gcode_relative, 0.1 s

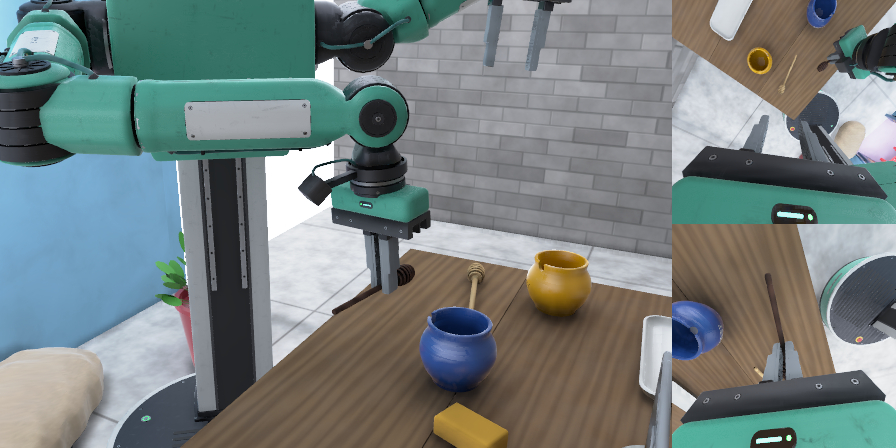R 525 183 61, -2 9 -100, -78 -62 -4, 6. L 428 371 313, 2 -10 -99, -20 -97 10, 44. Camera 1202 -7 381, -93 18 -33, 19 98 0

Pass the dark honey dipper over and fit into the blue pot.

T1 G91 G1 X-3.9 Y5.0 Z12.6 A-1.6 B-4.6 C3.8 S0.0
T2 G91 G1 X11.9 Y-10.0 Z1.7 A-1.5 B-0.2 C-3.5 S44.2
